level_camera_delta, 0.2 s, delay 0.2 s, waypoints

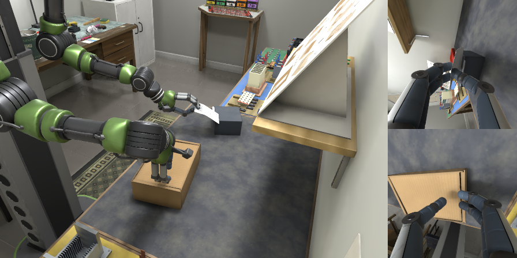R -65 558 597, 6 97 24, -25 24 -94, 21, tips 0 -20 145, 12 18 147, -12 19 147. L 23 564 976, 98 19 -5, -19 98 1, 0, tips 0 5 143, 12 -7 146, -12 -6 146. Base. Camera 691, 1 57 82, 100 -3 0

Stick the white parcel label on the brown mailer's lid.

R500500500500501499501t500500500i500501500m500500500 L449481403499508500501t500481489i500517492m500516492 B500500500
